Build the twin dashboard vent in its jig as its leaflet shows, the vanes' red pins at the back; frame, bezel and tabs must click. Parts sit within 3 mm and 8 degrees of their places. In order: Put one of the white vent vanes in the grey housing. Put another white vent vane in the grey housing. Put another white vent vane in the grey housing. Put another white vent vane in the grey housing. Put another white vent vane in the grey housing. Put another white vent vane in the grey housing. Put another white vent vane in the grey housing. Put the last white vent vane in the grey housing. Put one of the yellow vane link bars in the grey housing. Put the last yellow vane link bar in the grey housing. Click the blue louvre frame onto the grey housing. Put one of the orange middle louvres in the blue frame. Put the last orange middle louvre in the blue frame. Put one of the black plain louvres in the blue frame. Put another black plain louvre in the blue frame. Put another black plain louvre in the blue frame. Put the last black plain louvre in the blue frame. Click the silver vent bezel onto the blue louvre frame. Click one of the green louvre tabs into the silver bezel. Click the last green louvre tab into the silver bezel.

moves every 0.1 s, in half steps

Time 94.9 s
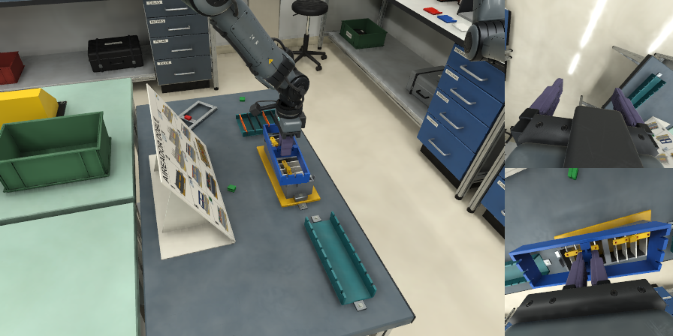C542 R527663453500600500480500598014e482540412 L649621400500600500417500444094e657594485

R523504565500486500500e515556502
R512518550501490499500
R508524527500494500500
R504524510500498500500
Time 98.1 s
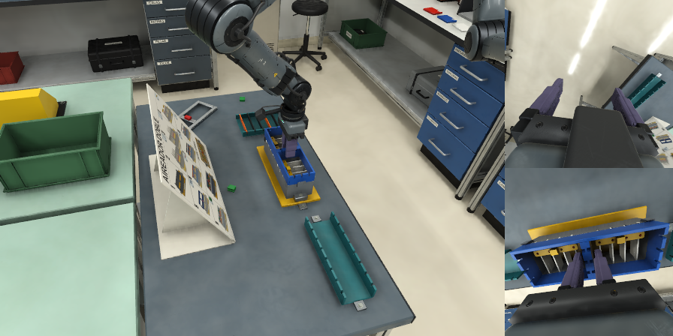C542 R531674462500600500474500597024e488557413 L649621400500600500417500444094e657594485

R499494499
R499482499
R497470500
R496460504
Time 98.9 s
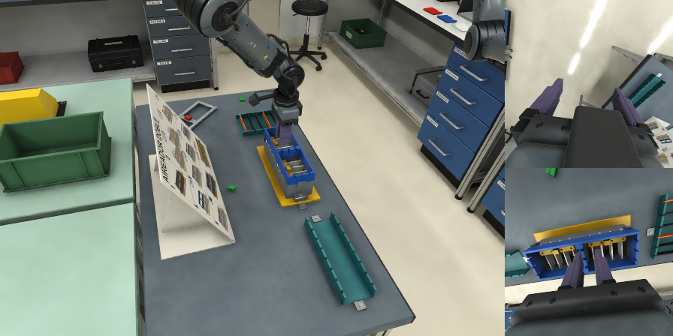C542 R525664466500600501474499597024e484549414 L649621400500600500417500444094e657594485

R482500510
hold
hold
hold
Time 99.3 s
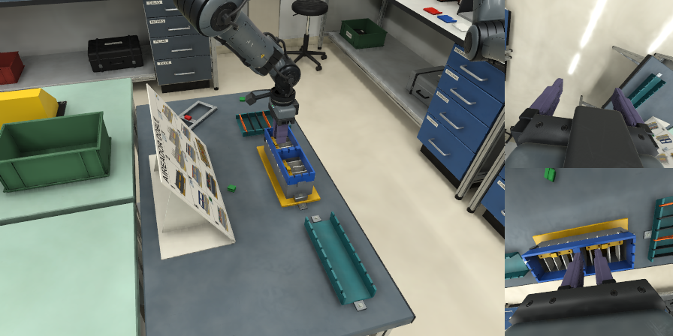C542 R523664467500600500474500597024e483549415 L649621400500600500417500444094e657594485

B497501496
B489504482
B479507464
B470509449
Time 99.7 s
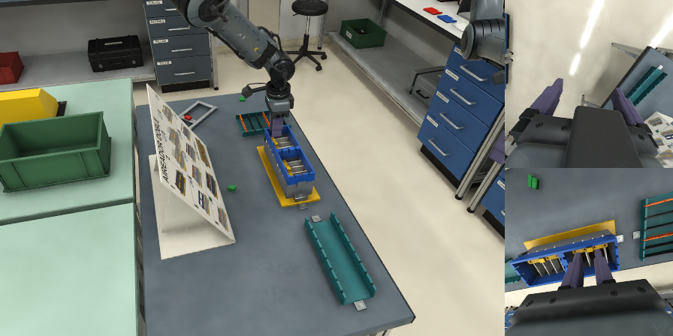C542 R519664478500600500481500598024e477549426 L639621403500600500413500450094e655594486

B465510442
B464509441
B468508447
B476506461
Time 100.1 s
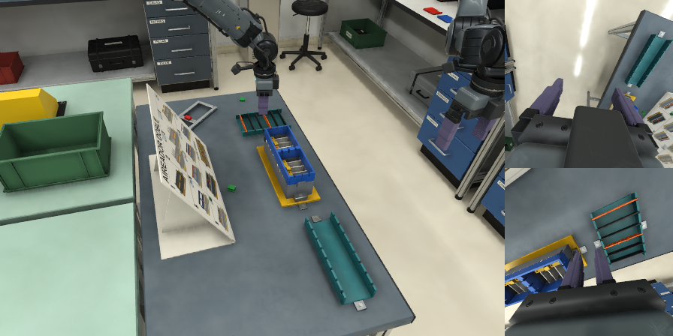C542 R511664507500600500498500600024e461549463 L617621412500600500406500466094e647594491

B487503478
B494501489
B491499483
B480498466
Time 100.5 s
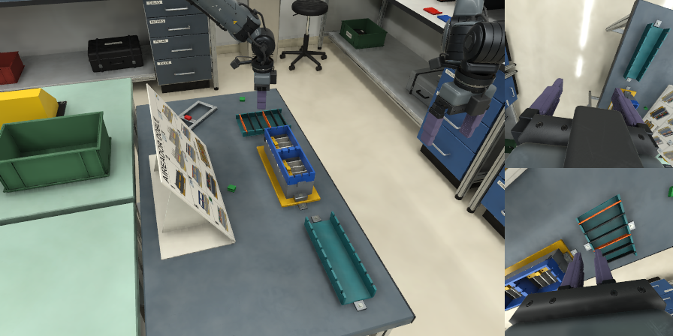C542 R510664513500600500503500600024e457549476 L612621413500600500405500470094e643594493

B470499450
B464500442
B463499441
B467499446
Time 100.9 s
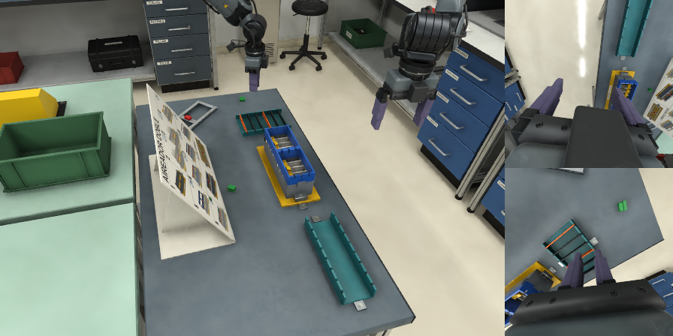C542 R504664545500600500521500598024e445549513 L584621428500600500401500489094e632594498

B475499459
B486500477
hold
hold
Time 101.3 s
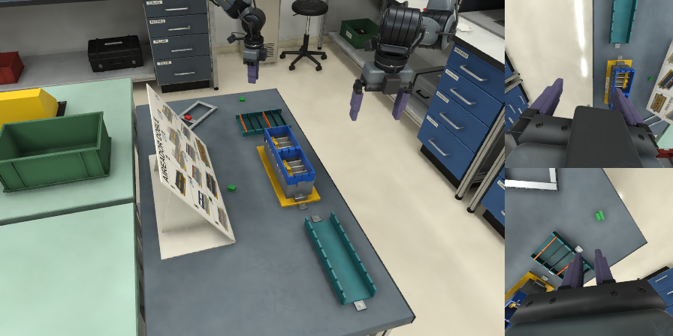C542 R503664556500600500527500596024e442549532 L577621434500600500400500495094e628594502

hold
hold
hold
hold
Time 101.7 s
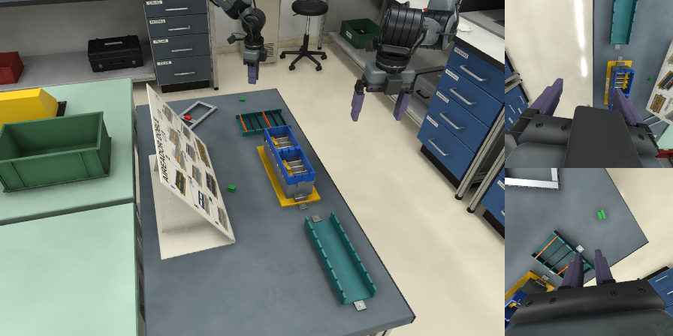C542 R503664554500600500527500596024e442549531 L577621433500600500400500494094e628594501

R505508490500512500491
R511516479500524500500
R515522471500530500500
R515524468500534500500
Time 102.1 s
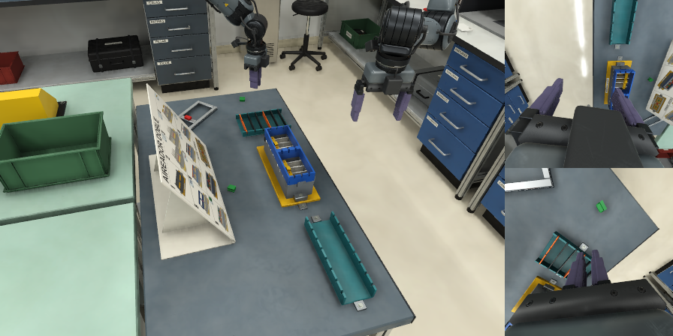C542 R506668550500600500544500590015e443552530 L577621433500600500400500495094e628594501

R516524467500536500500
R516524467500536500500
R516524470500536500500
R516524470500536500500
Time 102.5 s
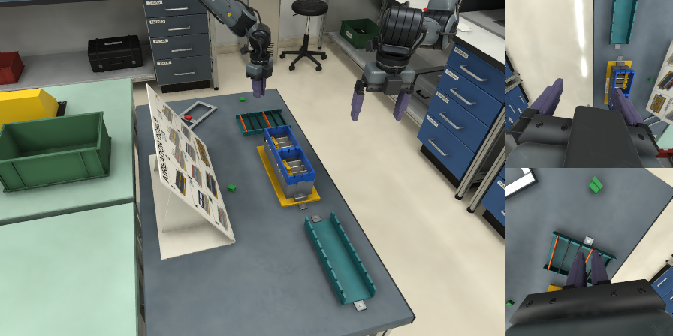C542 R509673543500600500567500574015e445556528 L577621433500600500400500495094e628594501

R515524468500536500500
R516524467500536500500
R516526467500536500500
R518524469500536500500
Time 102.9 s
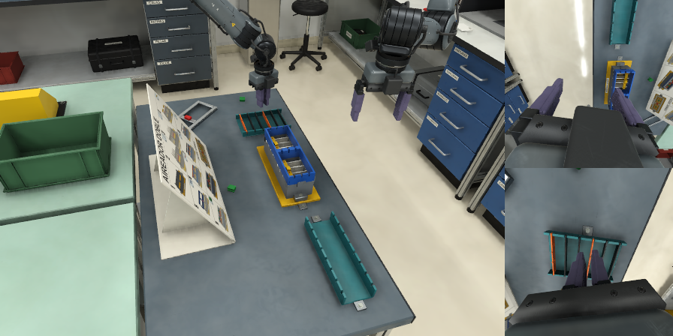C542 R513679536500600499585500553015e448561526 L577621433500600500400500495094e628594501

R516524470500536500500
R513524470501536499500e514520485
R513522472501532499500
R511516477500524500500
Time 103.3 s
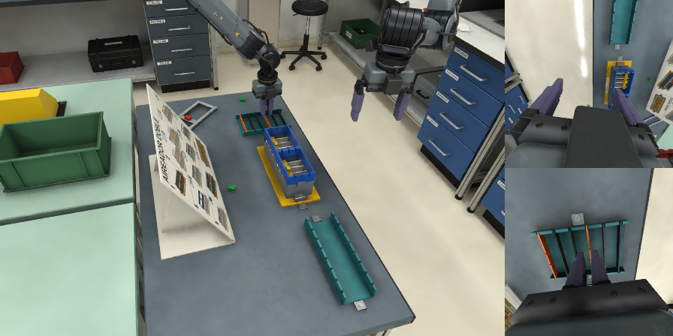C542 R516684529500600500595500530015e451565523 L577621433500600500400500495094e628594501

R508508491501514501500
hold
hold
hold
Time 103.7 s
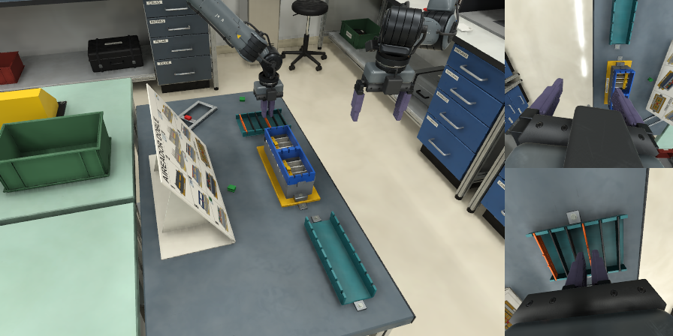C542 R516685528500600500597500526015e452567523 L577621433500600500400500495094e628594501

R500514500
R499526499499500499500
R500528500
R499526501
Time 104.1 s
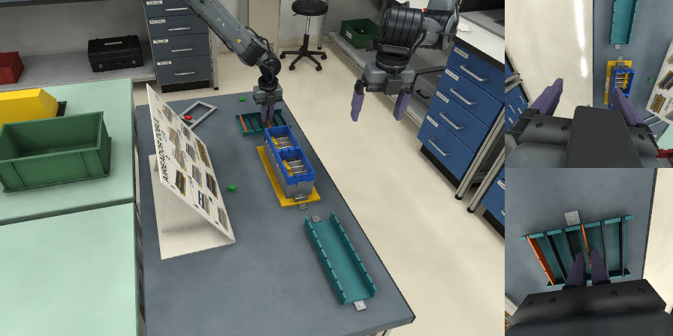C542 R516690528500600500597500526015e453569523 L577621433500600500400500495094e628594501

R500518500
hold
R499502499
R500500500500500500486
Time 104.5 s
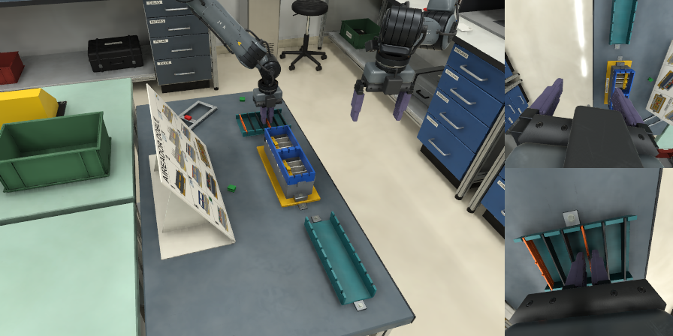C542 R516692528500600500597500526015e454571523 L577621433500600500400500495094e628594501

R500500500
hold
hold
hold
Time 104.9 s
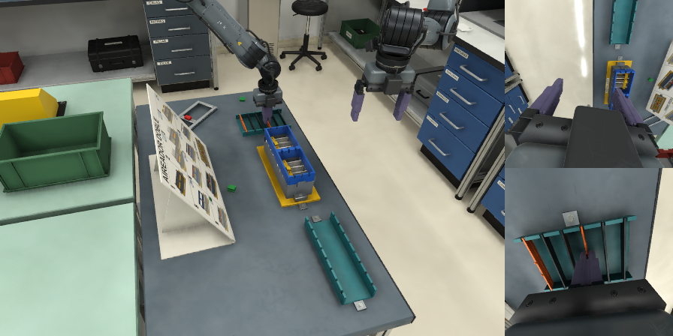C542 R516692528501600500597500526003e454571523 L577621433500600500400500495094e628594501

hold
R500498500
R500486500
R500468500
R499442499
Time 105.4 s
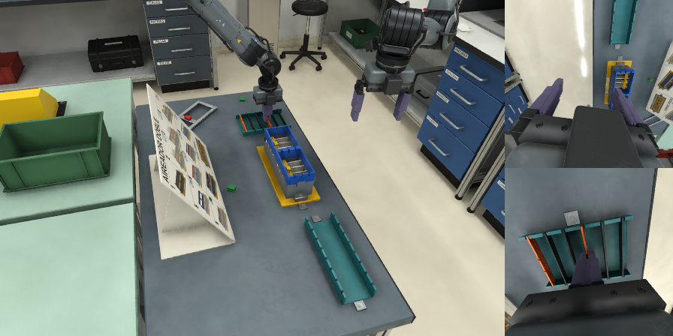C542 R516689528500600500597500526002e453568523 L577621433500600500400500495094e628594501

R500422497
R502416485
R508420469
R513440443
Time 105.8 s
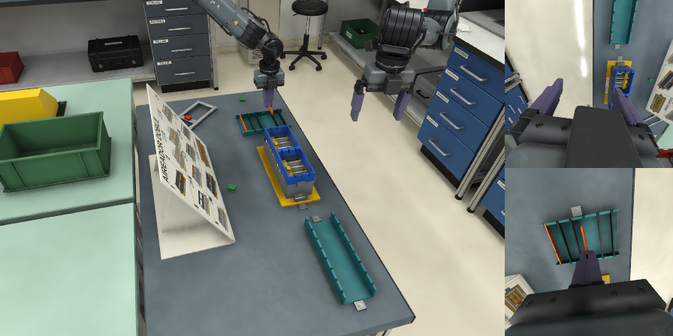C542 R517670525501600500597500526002e447558523 L577621433500600500400500495094e628594501

R519462422497500500500e508500461
R523482405
R523496399
R523500397500500500500
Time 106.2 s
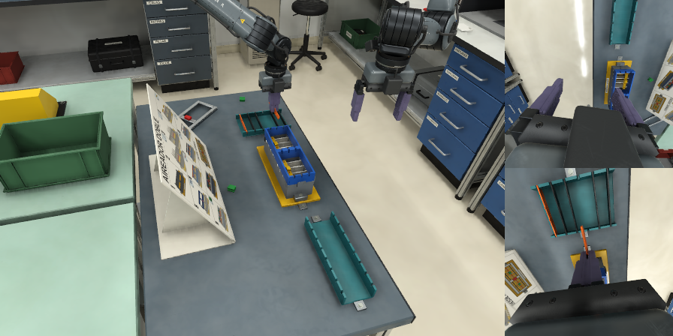C542 R521665508501600498597500526002e450561514 L577621433500600500400500495094e628595501

R523500397497500500500
R522500395
R523500397
R525500395497500500500e539514444
